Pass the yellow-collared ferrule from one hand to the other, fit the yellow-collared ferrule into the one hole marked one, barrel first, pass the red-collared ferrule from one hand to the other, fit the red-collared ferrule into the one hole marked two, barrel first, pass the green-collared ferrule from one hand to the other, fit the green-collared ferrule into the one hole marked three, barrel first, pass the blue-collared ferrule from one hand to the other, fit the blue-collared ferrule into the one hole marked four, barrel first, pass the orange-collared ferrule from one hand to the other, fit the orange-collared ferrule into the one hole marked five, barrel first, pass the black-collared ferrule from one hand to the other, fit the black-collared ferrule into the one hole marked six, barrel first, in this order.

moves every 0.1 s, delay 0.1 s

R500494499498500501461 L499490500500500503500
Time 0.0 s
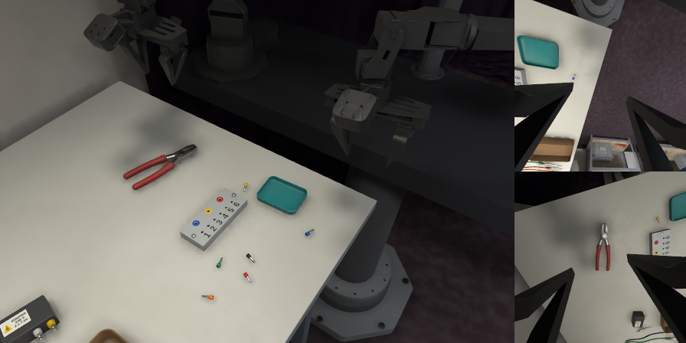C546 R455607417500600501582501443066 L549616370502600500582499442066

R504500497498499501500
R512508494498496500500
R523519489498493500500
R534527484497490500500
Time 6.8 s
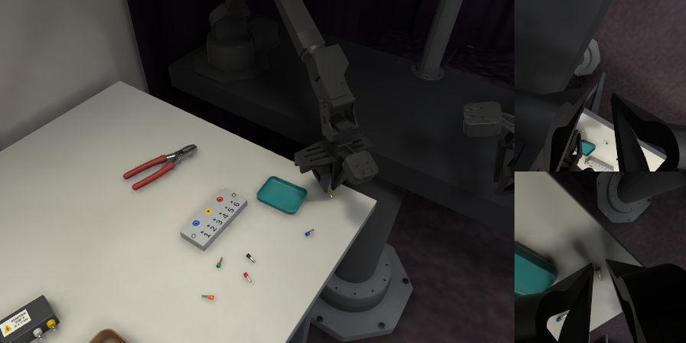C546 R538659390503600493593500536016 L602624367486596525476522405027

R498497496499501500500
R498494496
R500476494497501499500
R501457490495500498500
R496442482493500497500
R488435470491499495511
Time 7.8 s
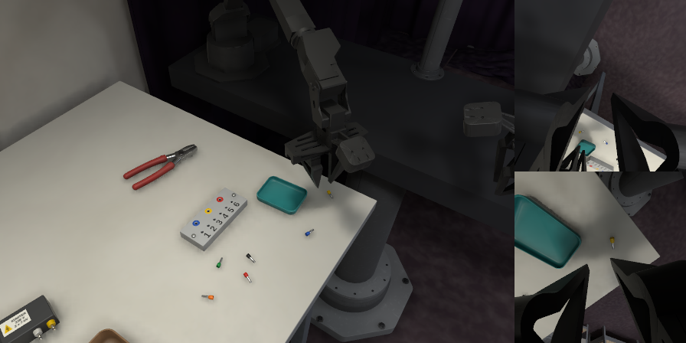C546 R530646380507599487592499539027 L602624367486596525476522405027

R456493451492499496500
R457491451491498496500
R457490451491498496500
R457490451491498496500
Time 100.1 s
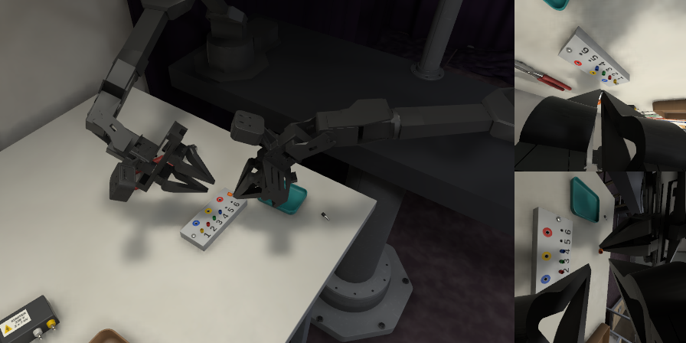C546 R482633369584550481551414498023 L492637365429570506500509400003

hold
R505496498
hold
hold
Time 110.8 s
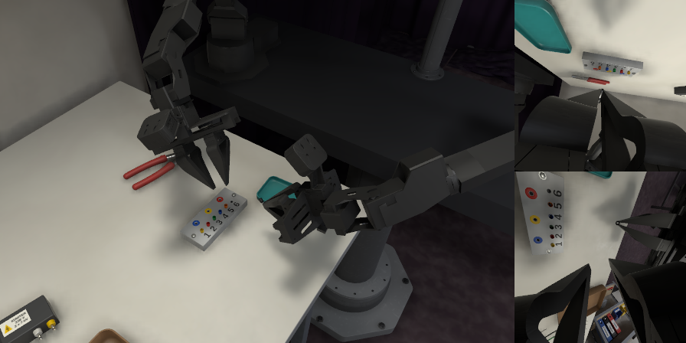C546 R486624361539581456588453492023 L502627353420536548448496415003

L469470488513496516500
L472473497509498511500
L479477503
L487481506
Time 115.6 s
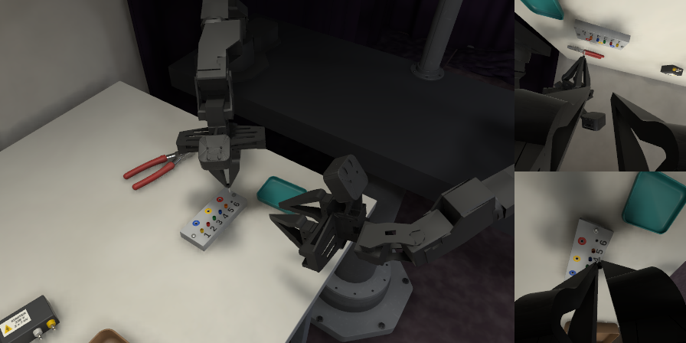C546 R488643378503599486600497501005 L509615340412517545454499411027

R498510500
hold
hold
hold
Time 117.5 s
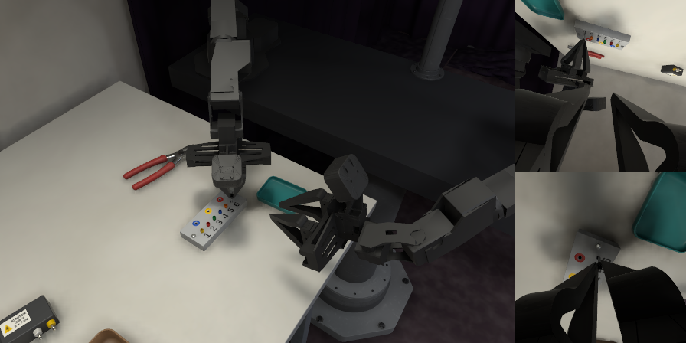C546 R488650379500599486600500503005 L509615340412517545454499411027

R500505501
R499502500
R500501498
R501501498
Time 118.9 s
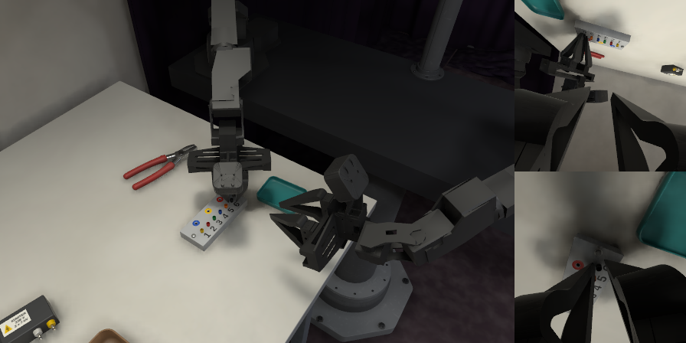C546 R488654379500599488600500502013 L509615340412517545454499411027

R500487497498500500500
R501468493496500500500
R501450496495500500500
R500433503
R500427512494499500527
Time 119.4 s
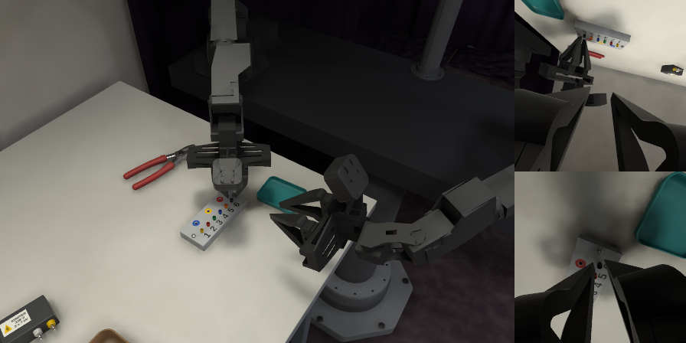C546 R488647381500599489600500502013 L509615340412517545454499411027

R500432525
R500442533
R500449535498500500500
R500456531
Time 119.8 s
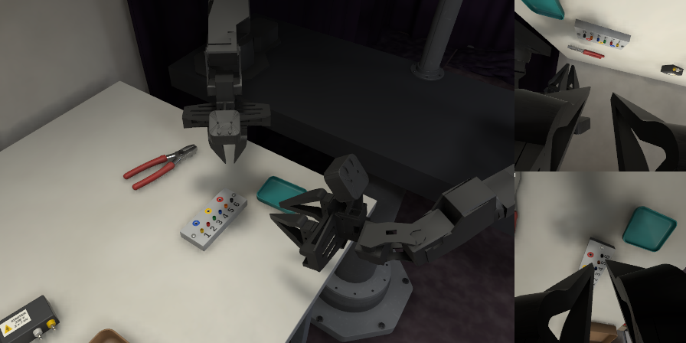C546 R488631390500599488600500503040 L509615340412517545454499411027

R500464526
R500472518
R501479510
hold
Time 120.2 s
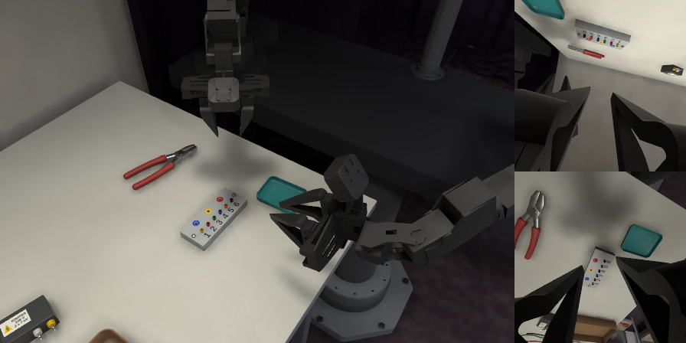C546 R488625396500599488600500503040 L509615340412517545454499411027

hold
hold
hold
hold
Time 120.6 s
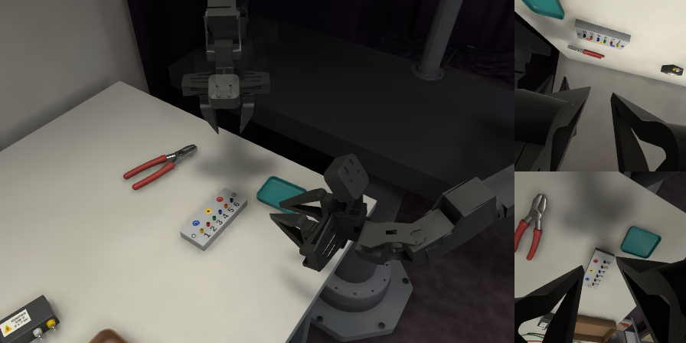C546 R488624397500599488600500503040 L509615340412517545454499411027

hold
hold
hold
hold
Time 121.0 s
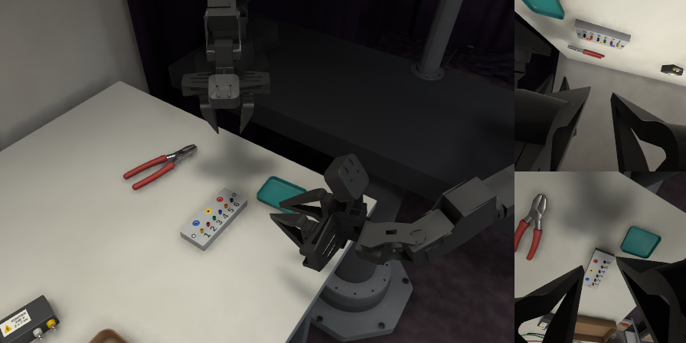C546 R488624397500599488600500503040 L509615340412517545454499411027

hold
hold
hold
hold
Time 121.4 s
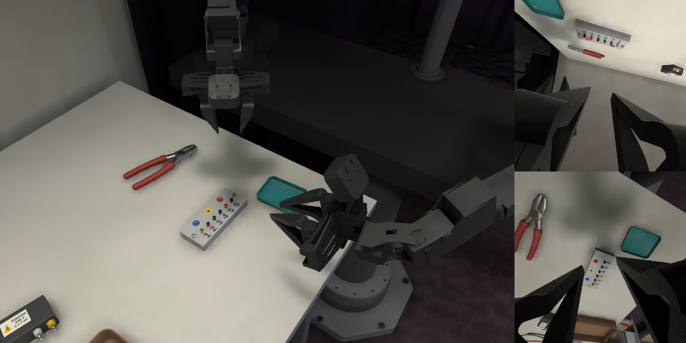C546 R488624397500599488600500503040 L509615340412517545454499411027

done
